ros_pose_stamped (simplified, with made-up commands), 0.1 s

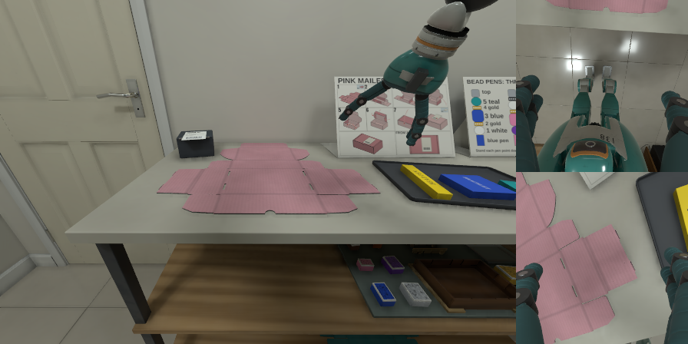R 621 -272 972, 46 6 -88, -38 -89 -26, 126, tips 0 -75 146, 12 74 147, -12 74 147. L 372 -18 1138, 0 0 -100, 0 -100 0, 126, tips 0 75 145, 12 -74 147, -12 -74 147. Base. Head 0 25. Camera 200 0 1051, 91 0 -42, 0 -100 0
right_pose: {position: {x: 0.6213, y: -0.2725, z: 0.9722}, orientation: {x: -0.945, y: 0.220, z: -0.227, w: 0.083}}
right_gripper: {position: 0.1261}
right_thumb: {thumb_x: 0.0000, thumb_y: -0.0749, thumb_z: 0.1456}
right_index: {index_x: 0.0115, index_y: 0.0737, index_z: 0.1467}
right_middle: {middle_x: -0.0115, middle_y: 0.0737, middle_z: 0.1467}
left_pose: {position: {x: 0.3717, y: -0.0182, z: 1.1381}, orientation: {x: -1.000, y: 0.000, z: 0.000, w: 0.000}}
left_gripper: {position: 0.1261}
left_thumb: {thumb_x: 0.0000, thumb_y: 0.0751, thumb_z: 0.1454}
left_index: {index_x: 0.0115, index_y: -0.0741, index_z: 0.1465}
left_middle: {middle_x: -0.0115, middle_y: -0.0741, middle_z: 0.1465}
base: {forward: 0.0000, left: 0.0000, turn_left: 0.000}
head: {pan: -0.001, tilt: 0.435}

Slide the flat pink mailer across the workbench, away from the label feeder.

right_pose: {position: {x: 0.6323, y: -0.2382, z: 0.9799}, orientation: {x: -0.958, y: 0.107, z: -0.260, w: 0.059}}
right_index: {index_x: 0.0115, index_y: 0.0736, index_z: 0.1468}
right_middle: {middle_x: -0.0115, middle_y: 0.0736, middle_z: 0.1468}
left_pose: {position: {x: 0.3715, y: -0.0184, z: 1.1386}, orientation: {x: -1.000, y: 0.000, z: -0.001, w: 0.000}}
base: {forward: 0.0001, left: 0.0000, turn_left: 0.000}
